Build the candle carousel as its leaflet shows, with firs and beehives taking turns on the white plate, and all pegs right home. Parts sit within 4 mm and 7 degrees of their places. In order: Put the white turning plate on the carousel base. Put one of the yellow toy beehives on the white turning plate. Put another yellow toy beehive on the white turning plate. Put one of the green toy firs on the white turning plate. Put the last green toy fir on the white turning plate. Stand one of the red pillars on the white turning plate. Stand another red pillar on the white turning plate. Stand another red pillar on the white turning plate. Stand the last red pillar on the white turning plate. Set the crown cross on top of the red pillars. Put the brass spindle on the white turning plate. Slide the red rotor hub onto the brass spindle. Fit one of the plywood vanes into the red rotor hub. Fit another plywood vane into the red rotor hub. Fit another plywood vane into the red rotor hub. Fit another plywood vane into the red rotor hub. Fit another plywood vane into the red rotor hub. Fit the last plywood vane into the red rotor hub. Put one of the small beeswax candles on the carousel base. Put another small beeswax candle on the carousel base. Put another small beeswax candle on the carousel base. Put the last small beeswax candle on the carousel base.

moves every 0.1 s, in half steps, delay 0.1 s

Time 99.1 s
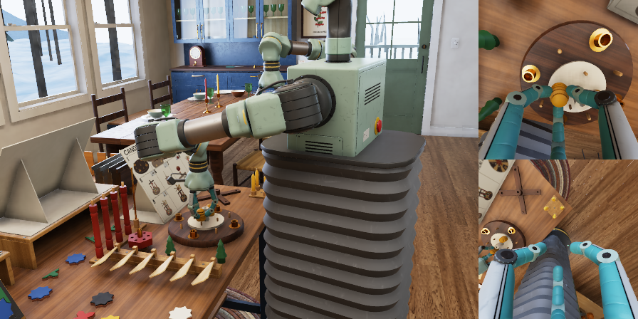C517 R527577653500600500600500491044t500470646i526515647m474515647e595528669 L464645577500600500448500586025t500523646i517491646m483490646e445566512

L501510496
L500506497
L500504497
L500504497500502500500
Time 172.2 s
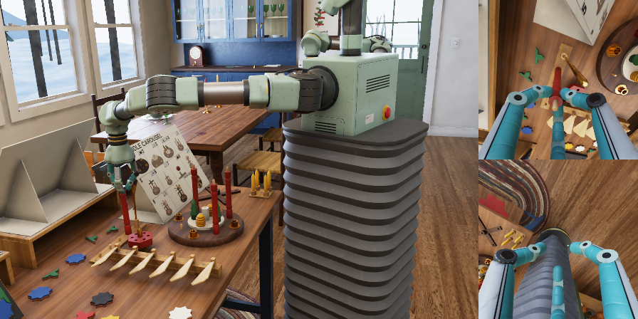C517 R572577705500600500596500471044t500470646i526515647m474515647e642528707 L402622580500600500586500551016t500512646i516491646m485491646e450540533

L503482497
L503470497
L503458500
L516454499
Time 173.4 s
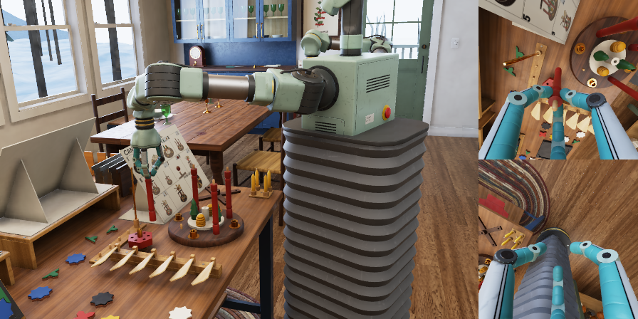C517 R572577705500600500596500471044t500470646i526515647m474515647e642528707 L427609579499600500586501551016t500512646i516491646m485491645e454531516

L605494496m515507492
L578506497
L550520497
L526522498
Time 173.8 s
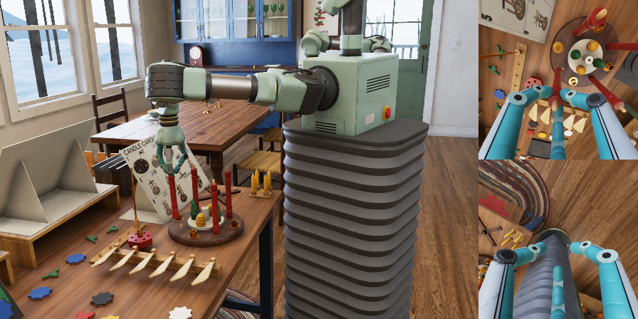C517 R572577705500600500596500471044t500470646i526515647m474515647e642528708 L444608579499600500586501551016t500511646i516491646m485491645e456530511

L511516497
L504506499
hold
hold
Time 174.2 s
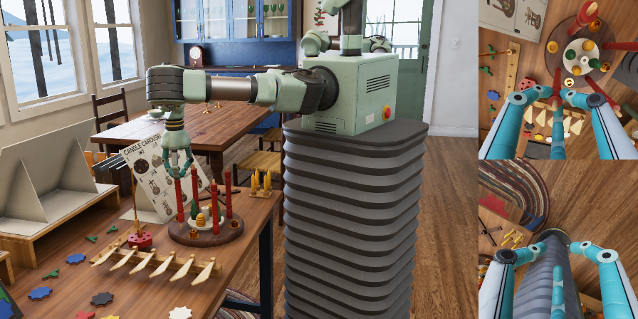C517 R572577705500600500596500471044t500470646i526515647m474515647e642528708 L447611578500600500586500551016t500511646i516491646m485491645e456532511

hold
L503500497
L506504497501500504500t500490495i483508491m516506493
L507508496503500506500
L507510499503500506500
L506512497
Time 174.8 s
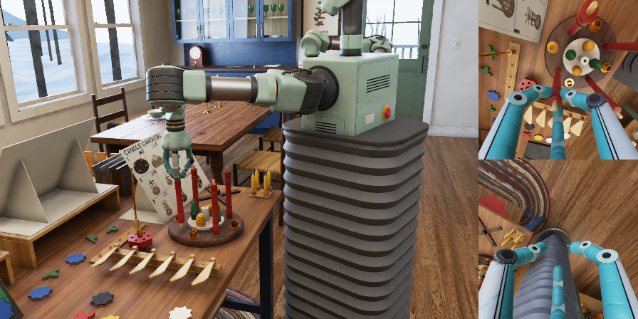C517 R572577705500600500596500471044t500470646i526515647m474515647e642528707 L448612578499600500586501551016t500511646i516491646m485491646e456532511

L503510497
L501508499
L501498499
hold
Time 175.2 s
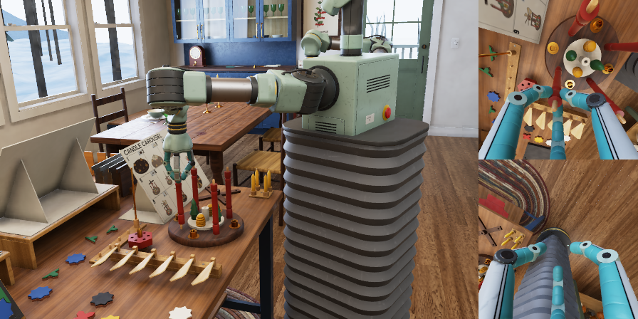C517 R573577705500600500596500471044t500470646i526515647m474515647e642528707 L448614578497600501586502551016t500511646i516491646m486491646e456533511

hold
hold
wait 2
L503490497
L503484497
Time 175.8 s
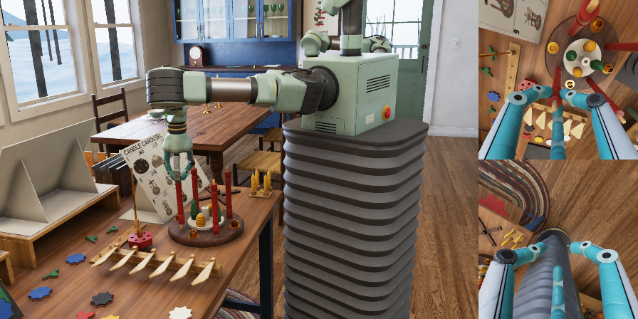C517 R572577705500600500596500471044t500470646i526515647m474515647e642528708 L448614578497600501586502551016t500511646i516491646m485491646e456533511

hold
L501492499
hold
hold
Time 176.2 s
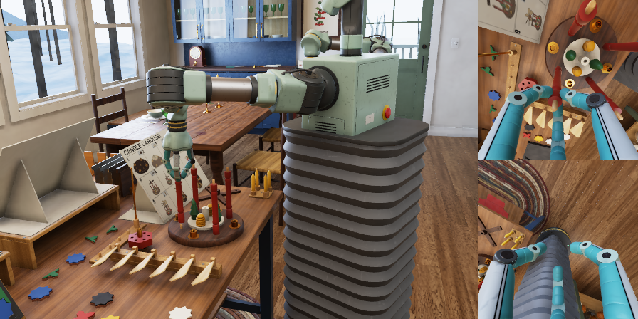C517 R572577705500600500596500471044t500470646i526515647m474515647e642528708 L448612578497600501586502551016t500511646i516491646m485491646e456533510

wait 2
L501498496
L500500492
L500506492t500491495i482507490m516507491
L500508494
L500510497
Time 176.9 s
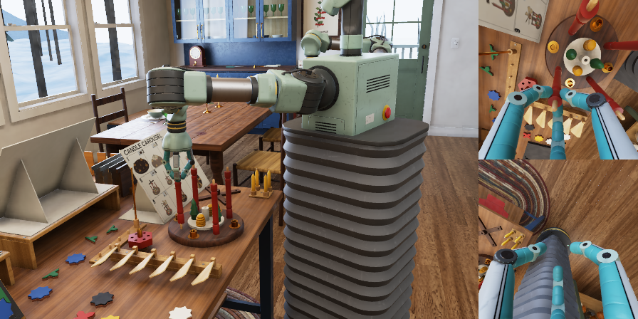C517 R572577705500600500596500471044t500470646i526515647m474515647e642528707 L448613577497600501586502551016t500511646i516491646m485491646e456533510

L501508499
L501506499
L501504499
L501504499
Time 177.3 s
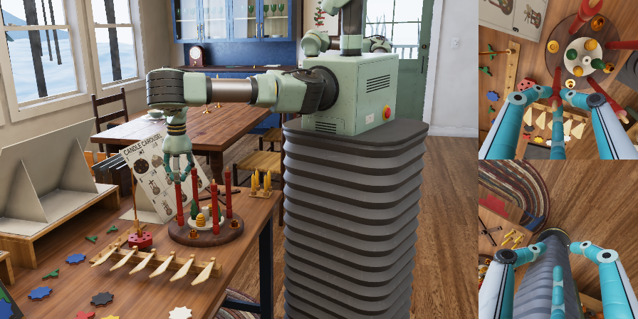C517 R572577705500600500596500471044t500470646i526515647m474515647e642528707 L448615577497600501586502551016t500511646i516491646m486491646e456534510

L501506499
L501508499
L501510499
L501510499
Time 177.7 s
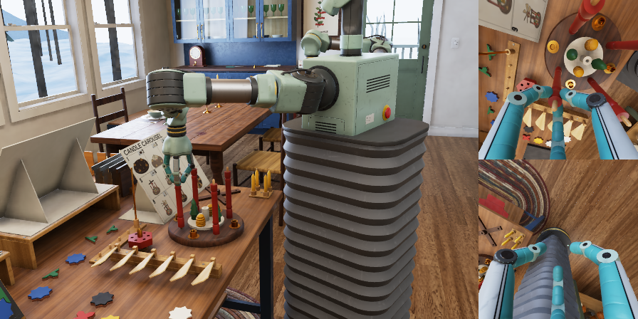C517 R572577705500600500596500471044t500470646i526515647m474515647e642528707 L448616577497600501586502551016t500511646i516491646m486491646e456534510

L501510499
L501510499
L501508499
L503506497t501492496m516506491
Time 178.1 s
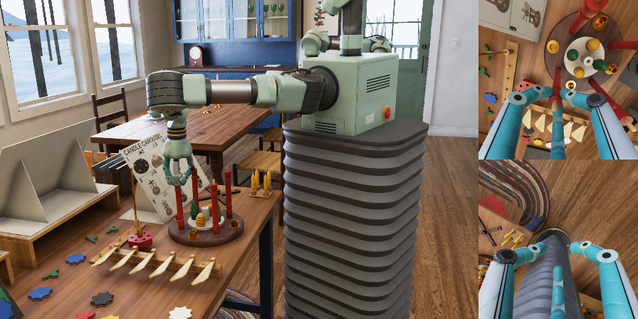C517 R572577705500600500596500471044t500470646i526515647m474515647e642528707 L448618577497600501586502551016t500511646i516491646m486491646e455535510

L501496499
L503496497
hold
hold
hold
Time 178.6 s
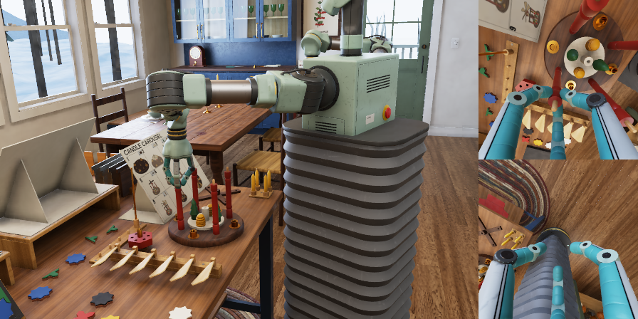C517 R572577705500600500596500471044t500470646i526515647m474515647e642528708 L448618578497600501586502551016t500512645i516491646m486491645e455535511

hold
Lt501493497i485506492m513505493
Lt500497499i494502498m505502498
L501498499t500501500i501500500m499500500
Lt500502500i502499500m499499500
Lt500503500i502499500m498498500
Lt500504500i503498500m497498500
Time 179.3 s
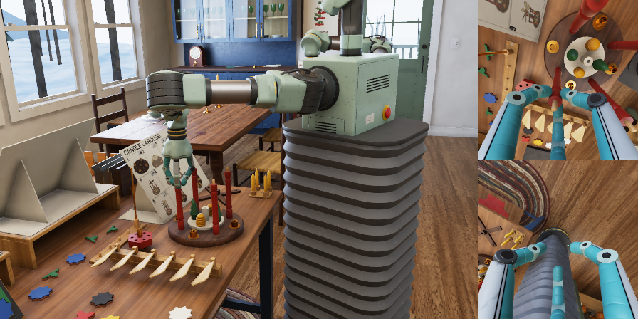C517 R572577705500600500596500471044t500470646i526515647m474515647e642528707 L448618577497600501586502551019t500513646i518490646m484490646e456535510

Lt500514500i510494500m490494500
Lt500518500i511493500m488494500
Li508495500
Lm495498501
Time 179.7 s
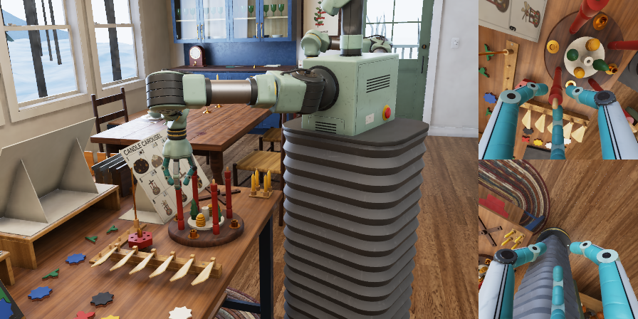C517 R572577705500600500596500471044t500470646i526515647m474515647e642528707 L448618577497600501586502551040t500526646i526485646m476485646e455535510

hold
Lt500501501
L501496499
L501486499
L501474499
L503458497
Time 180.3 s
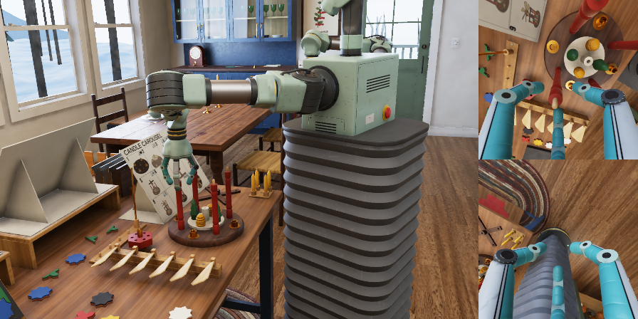C517 R572577705500600500596500471044t500470646i526515647m474515647e642528707 L448618577497600501586502551051t500534647i529483646m471483647e455535510

L503446500
L500432508
L494426525
L482450556
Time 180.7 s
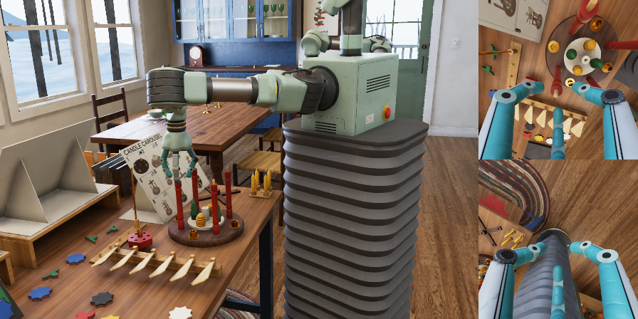C517 R572577705500600500596500471044t500470646i526515647m474515647e642528707 L448611578497600501586502551051t500534647i529483646m471483647e456532509

L471486589
L462522614
L458544624
L462554625
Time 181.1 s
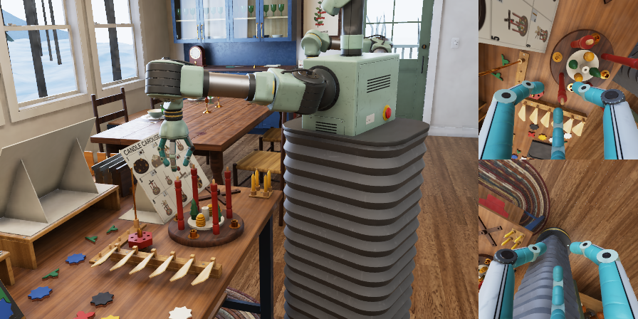C517 R572577705500600500596500471044t500470646i526515647m474515647e642528707 L444606589497600501586502551051t500534647i529483646m471483647e453529521

L467556624501498499500
L476558623
L486558624
L503562622
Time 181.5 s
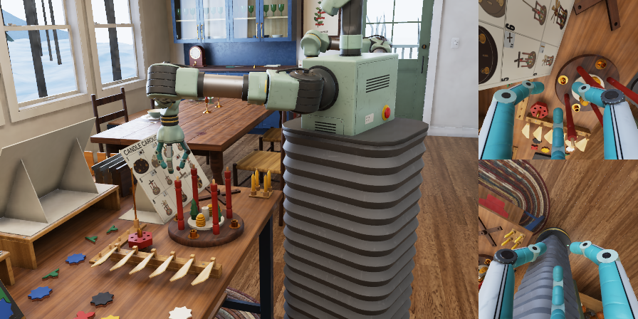C517 R572577705500600500596500471044t500470646i526515647m474515647e642528707 L438615610498600500585501552051t500534647i529483646m471483647e450534543

L519564621
L539564615
L554564611500500500500
L572560603
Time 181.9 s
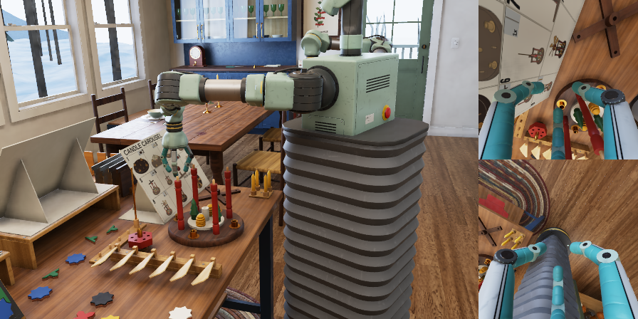C517 R572577705500600500596500471044t500470646i526515647m474515647e642528707 L439626630499600500585501552051t500534647i529483646m471483647e452542564

L583558598
L592558589
L596556585
L595554578501500499500
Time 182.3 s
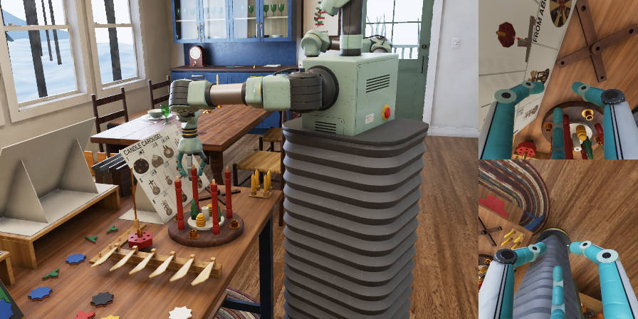C517 R573577705500600500596500471044t500470646i526515647m474515647e642528707 L452636646499600500585501552051t500534647i529483646m471483647e459550581

L591550574
L577550562
L561548549
L540546530
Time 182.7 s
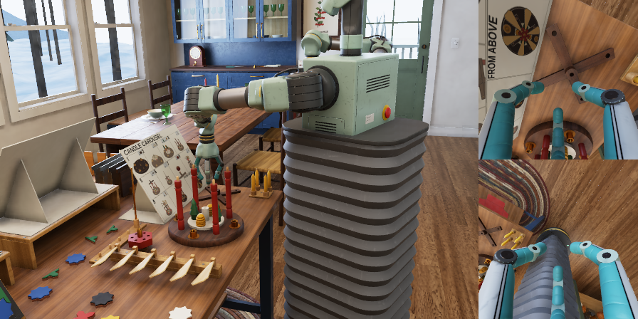C517 R573577705500600500596500471044t500470646i526515647m474515647e642528707 L466645659500600500585500552051t500534647i529483646m471483647e467557594

L522540515
L510526504
hold
L501502496
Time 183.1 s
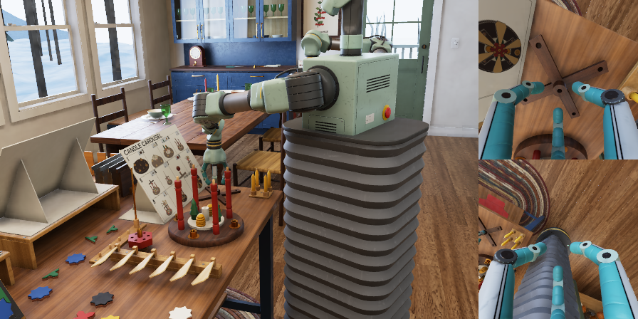C517 R573577705500600500596500471044t500470646i526515647m474515647e642528707 L471652663500600500585500552051t500534647i529483646m471483647e472562598

hold
L501498496
hold
hold
hold
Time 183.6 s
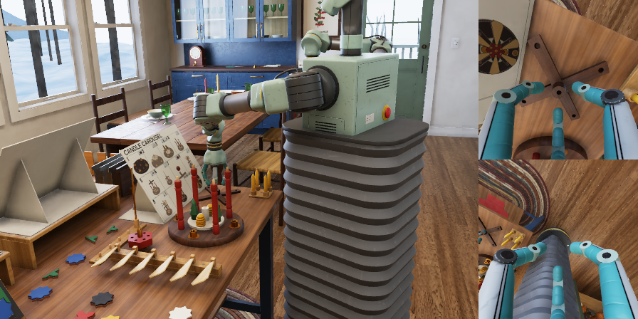C517 R573577705500600500596500471044t500470646i526515647m474515647e642528707 L472653663500600500585500552051t500534647i529483646m471483647e473563599

hold
L499496496
L497496494
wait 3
L503512494t500496500i498501501m503502500
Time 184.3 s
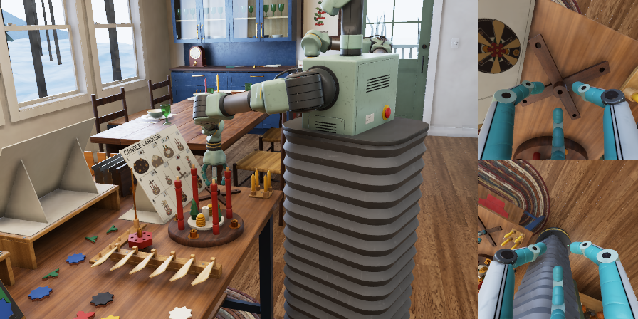C517 R573577705500600500596500471044t500470646i526515647m474515647e642528707 L471653663500600500585500552051t500534647i529483646m471483647e472563598

L504524490499502499500t500494500i496502501m505503500
L504534490t500494500i496502500
L503532492t500494500i495503500m505503500
L503522494t500494500i495503500m505503500
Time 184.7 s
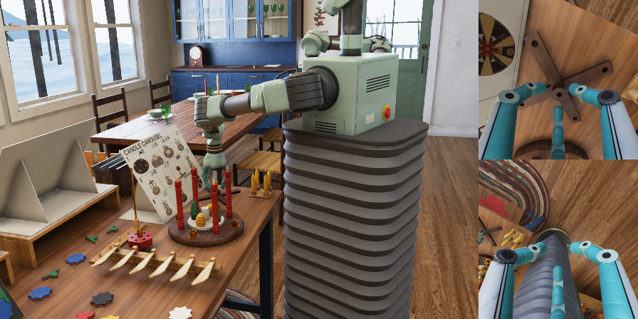C517 R573577705500600500596500471044t500470646i526515647m474515647e642528707 L471656662500600500586500551042t500528647i526485647m476486647e473565599

Lt500494500i495503500m505503500
Lt500494500i495503500m505503500
Lt500494500i495503500m505503500
Lt500496500i495503500m505503500
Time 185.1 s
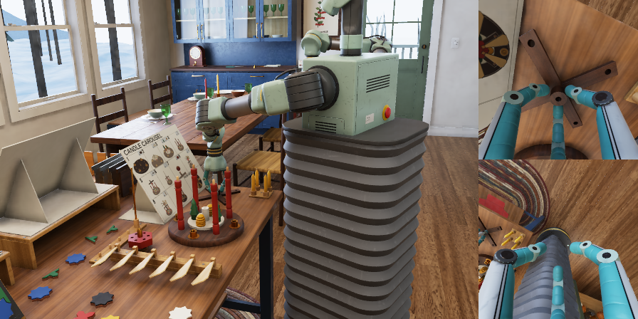C517 R573577705500600500596500471044t500470646i526515647m474515647e642528707 L472659662500600500586500551028t500520647i520488647m481489647e474567599

Lt500500499i495503500m505503500
Li495503499m501501499
Lt500492497i493504496m508505496
Lt500486495i486508492m514508492
Lm515508492
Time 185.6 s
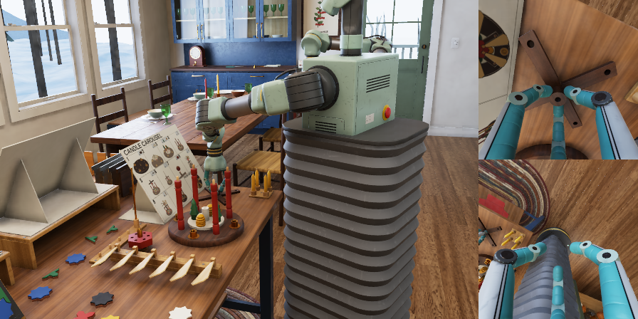C517 R573577705500600500596500471044t500470646i526515647m474515647e642528707 L472659662500600499586500551022t500518646i517491647m483491647e474567599

hold
Lm515509492
L500492497
L500482497
L500466497
L500444497
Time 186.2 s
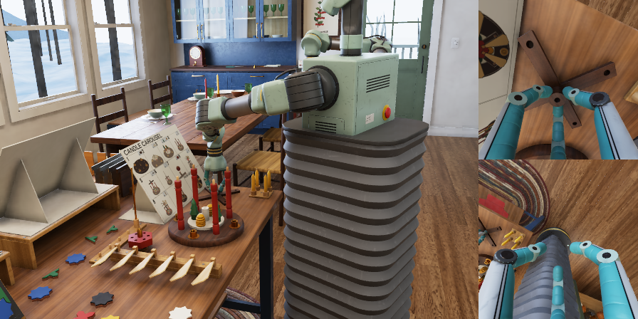C517 R573577705500600500596500471044t500470646i526515647m474515647e642528707 L472658662500600499586500551020t500517646i516490647m484490647e474567599

L500420497
L501394496t500488495i485508492m516510491
L501372496t500486493i483509490m518512489
L500360494t500485493i481510489m520513488
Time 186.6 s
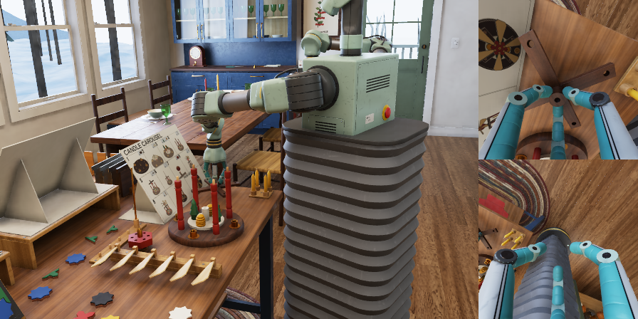C517 R573577705500600500596500471044t500470646i526515647m474515647e642528707 L472648662500600500586500551020t500517647i516491646m484490647e471559597

L502356487
L500356475i482510490
L499364453
L496378426
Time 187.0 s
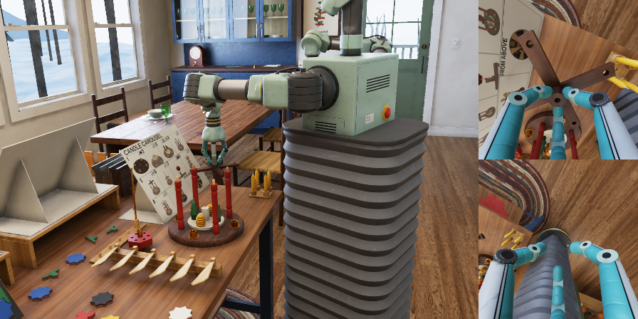C517 R573577705500600500596500471044t500470646i526515647m474515647e642528707 L472626661500600500586500551020t500516646i516491646m484491647e466544594

L495400399
L492426377
L491448364
L491466356
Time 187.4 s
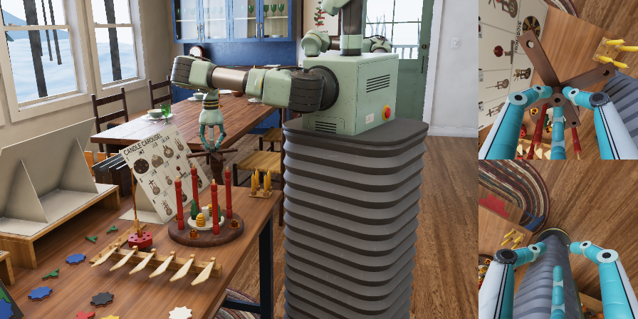C517 R573577705500600500596500471044t500470646i526515647m474515647e642528707 L470608648500600500586500551020t500516646i516491646m484491647e459530580

L493474354
L493478354
L493480354
L491480353
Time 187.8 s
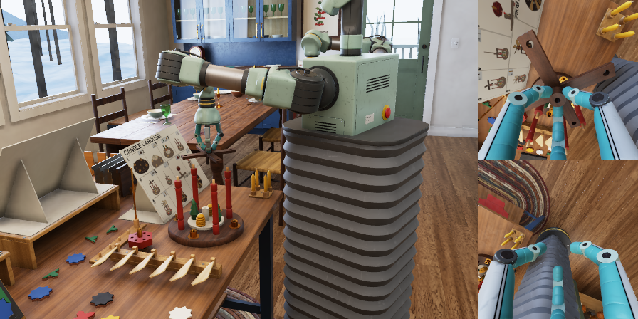C517 R573577705500600500596500471044t500470646i526515647m474515647e642528707 L469604625500600500586500551020t500516646i516491646m484491647e453526559

L491480356
L493480363
L494486375500500500500
L495496394
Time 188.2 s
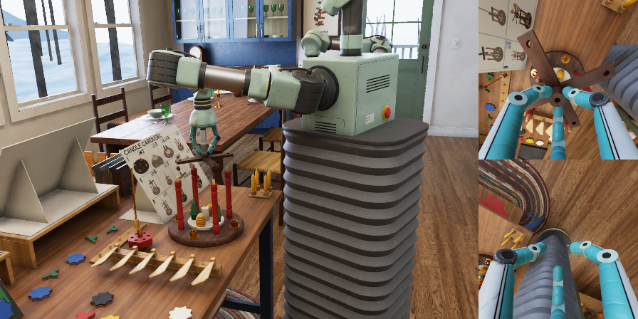C517 R573577705500600500596500471044t500470646i526515647m474515647e642528707 L467601603500600500586500551020t500516646i516491646m484491647e452524535

L497508419
L498520452
L499522476
L502516490
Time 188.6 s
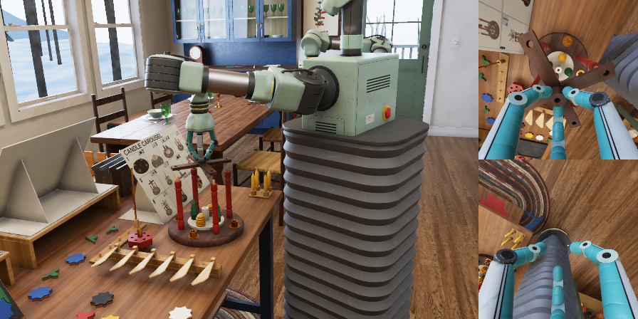C517 R572577705500600500596500471044t500470646i526515647m474515647e642528707 L466601588500600501586500551020t500516646i516491646m484491647e454526520

hold
hold
hold
hold
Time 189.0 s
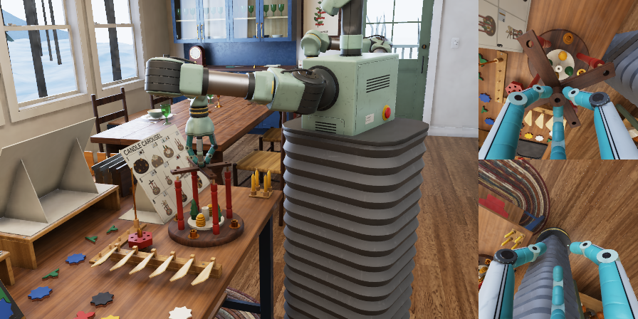C517 R572577705500600500596500471044t500470646i526515647m474515647e642528708 L466604587500600500586500551020t500516646i516491646m484491647e454528519

Lt499485493i482509490m520513487
hold
L501498501
hold
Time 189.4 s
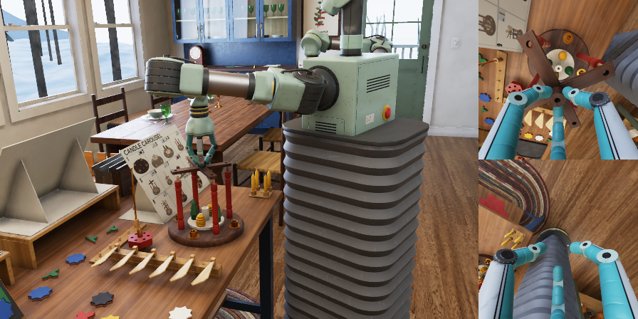C517 R572577705500600500596500471044t500470646i526515647m474515647e642528707 L466604587500600500586500551020t500516646i516491646m484491647e454528519

hold
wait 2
L503500500499500499500
L504502501499498496500
L506506506499498493500
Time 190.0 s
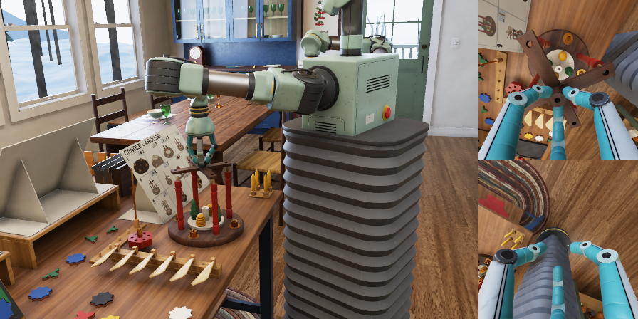C517 R572577705500600500596500471044t500470646i526515647m474515647e642528707 L466604587500600500586500551020t500516646i516491646m484491647e454528520

L504508504
L504510501
L501508499
L503506497
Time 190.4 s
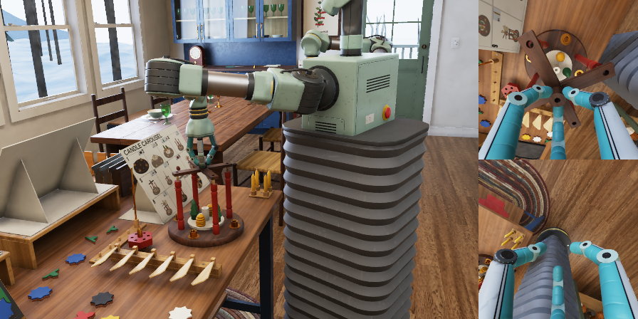C517 R572577705500600500596500471044t500470646i526515647m474515647e642528707 L467605588503600499585498552020t500516646i516491646m484491647e453529521

L501504496
L503506497
L501508499
L501510499
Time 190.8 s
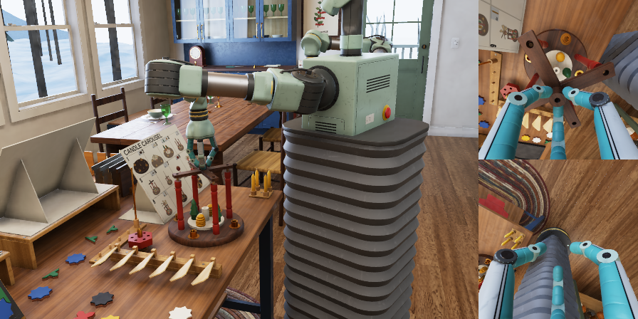C517 R572577705500600500596500471044t500470646i526515647m474515647e642528707 L467607588503600499585498552020t500516646i516491646m484491647e453529521

L501510499
L500510497
L501512499
L501512499
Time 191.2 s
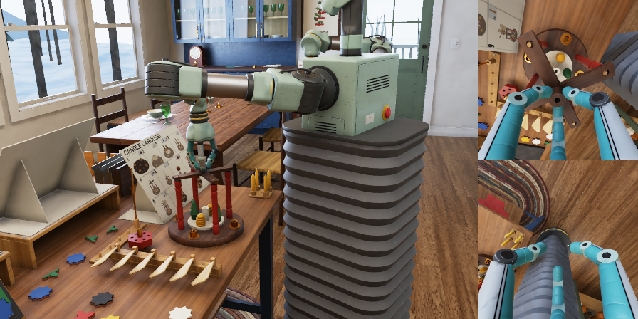C517 R572577705500600500596500471044t500470646i526515647m474515647e642528707 L467609588503600499585497552020t500516646i516491646m484491647e453530522

hold
hold
L501498499
hold
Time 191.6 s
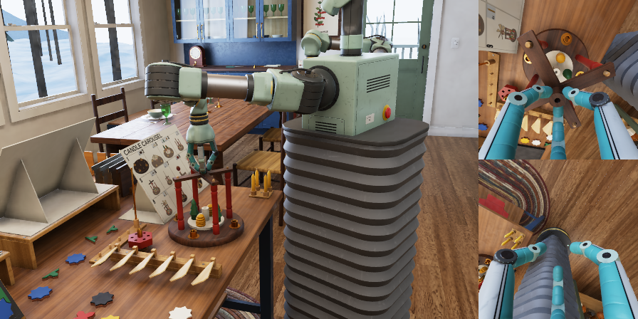C517 R573577705500600500596500471044t500470646i526515647m474515647e642528707 L467610588503600499585498552020t500516646i516491646m484491646e453531522

Lt499485493i482508491
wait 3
Lt499492496i490505495m512507494
Lt500499500i499501500m501501500
Lt500501500i501499500m499500500
Lt500503500i502499500m498499500
Lt500504499i503498499m497499499
Lt500508500i506497500m494497500
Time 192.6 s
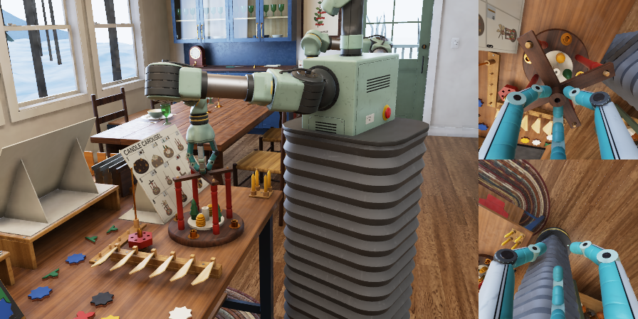C517 R572577705500600500596500471044t500470646i526515647m474515647e642528708 L467610588503600499585498552024t500518647i517489647m482489647e453531522

Lt500508500i507496500m494496500
Li505498500m496497500
Li502499500
hold
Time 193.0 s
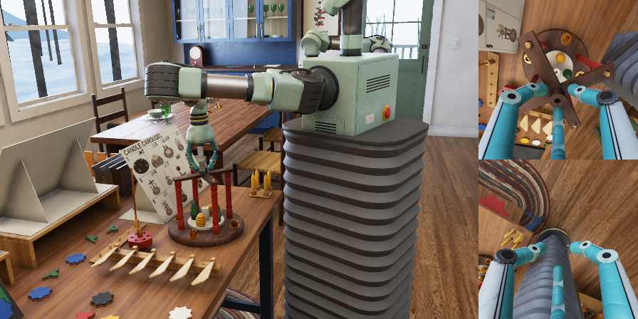C517 R572577705500600500596500471044t500470646i526515647m474515647e642528707 L467610588503600499585497552039t500527647i524486646m476486647e453531522

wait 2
L500492497
L501480496
L497466497
L486452497
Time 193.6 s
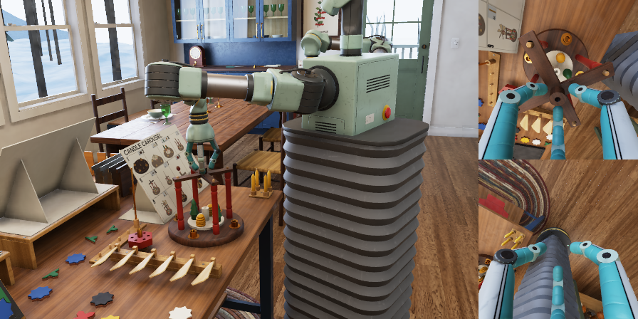C517 R572577705500600500596500471044t500470646i526515647m474515647e642528707 L467609588503600499585497552040t500528647i524486646m476486647e453531522

L462450501500502500500
L428460503500506500500
L397476505500510503500
L377486505500512503500
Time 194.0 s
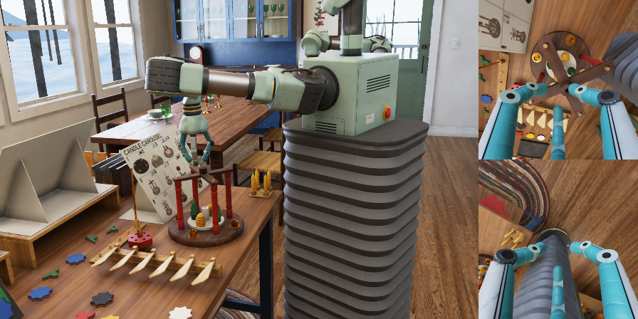C517 R573577705500600500596500471044t500470646i526515647m474515647e642528707 L460602589503600499586497551040t500528647i524486646m476486647e454527520

L367490506500512503500
L364490506500512503500
L364492506501512504500
L367492506501512504500
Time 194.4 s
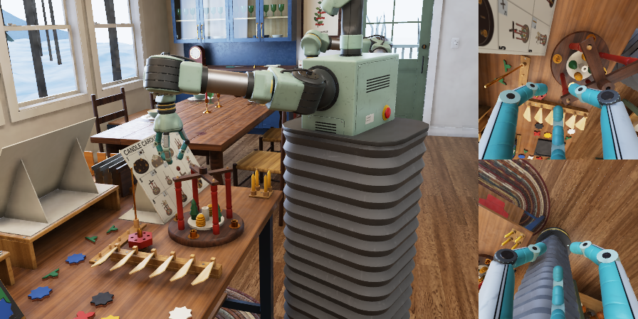C517 R572577705500600500596500471044t500470646i526515647m474515647e642528708 L438601590503600499589498545040t500528647i524486646m476486647e453527522

L371492505501512504500
L377492505501510504500
L390496504501510504500
L408504502501508504500
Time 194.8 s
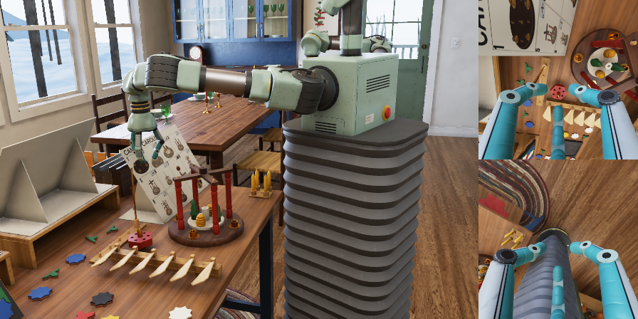C517 R572577705500600500596500471044t500470646i526515647m474515647e642528707 L417600592502600500592499539040t500528647i524486646m476486647e452527530

L432514502
L459522501500504503500
L482524498
L496516499
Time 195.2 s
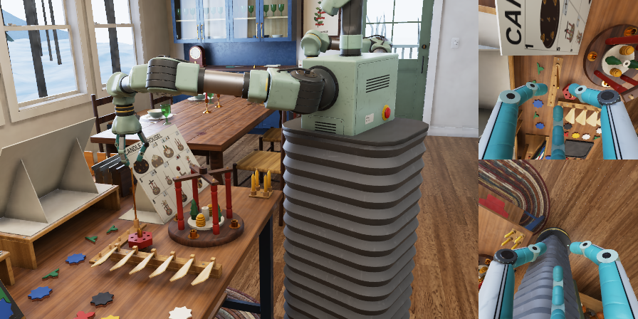C517 R572577705500600500596500471044t500470646i526515647m474515647e642528707 L406602592501600500593500536040t500528647i524486646m476486647e451529538

hold
hold
hold
L504510499t500495500i497502500m504503500
L507524499
